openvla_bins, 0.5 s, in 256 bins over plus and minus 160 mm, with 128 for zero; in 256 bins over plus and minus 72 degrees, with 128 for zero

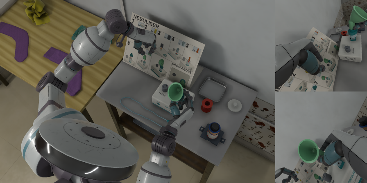R 190 10 1397, -16 -88 44, 99 -17 2, 7, tips 22 43 153, 23 84 155, 9 56 79. L 44 -197 1486, 10 48 87, -99 15 3, 5, tips 21 -40 153, 24 -76 155, 9 -54 93. Base. Camera 2220, -9 -47 -88

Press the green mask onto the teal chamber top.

128 128 130 128 128 128 0 129 127 128 128 128 128 128 128 128 128 128 128 128 128 128 10 128 128 128 128 128 128 128 128 128 128 128 128
